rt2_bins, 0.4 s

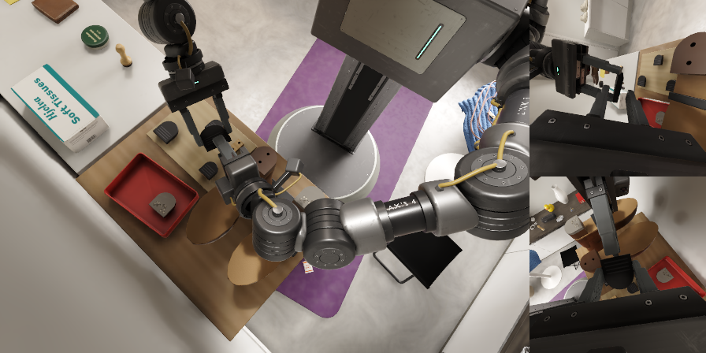R 528 -182 1088, 31 58 -75, 88 -47 -1, 50. L 548 -144 1094, -43 -80 -41, 19 36 -91, 30. Camera 744 35 1686, -31 -13 -94, -55 84 6

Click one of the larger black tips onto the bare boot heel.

0 127 129 129 128 128 127 160 134 188 149 132 142 144 166
